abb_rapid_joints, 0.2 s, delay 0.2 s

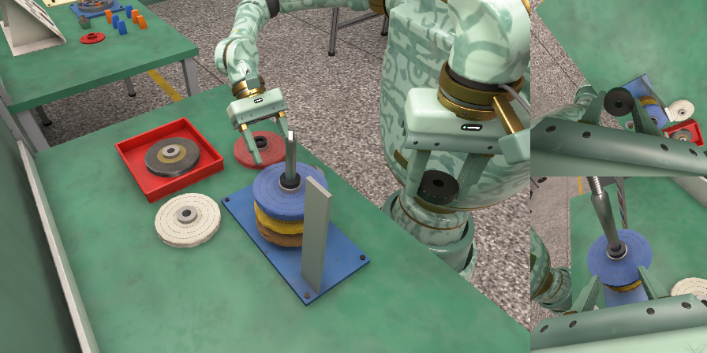R joints 77 54 -81 116 -89 59 -63, 420 -88 177, -7 73 -68, 99 10 1, 66. L joints 155 56 -122 131 155 -102 155, 342 234 346, -1 0 -100, 85 -52 -1, 45. Torso joints 292. Base. Camera 642 450 675, -25 -67 -70, -92 38 -4
T_ROB_R: MoveAbsJ [77.2,54.3,-80.7,115.9,-88.7,59.3,-63.3], vmax, fine, tool0;
T_ROB_R: g_MoveTo 66.2;
T_ROB_L: MoveAbsJ [155.5,55.5,-122.2,130.9,155.4,-102.4,155.3], vmax, fine, tool0;
T_ROB_L: g_MoveTo 45.2;
Set_torso [292.0];
Set_base [0.0,0.0,0.0];

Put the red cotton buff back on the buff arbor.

T_ROB_R: MoveAbsJ [69.7,69.8,-78.5,116.9,-80.8,58.0,-77.8], vmax, fine, tool0;
T_ROB_L: MoveAbsJ [155.6,55.5,-122.2,130.9,155.5,-102.5,155.4], vmax, fine, tool0;
T_ROB_L: g_MoveTo 35.1;
Set_base [0.0,0.1,0.0];
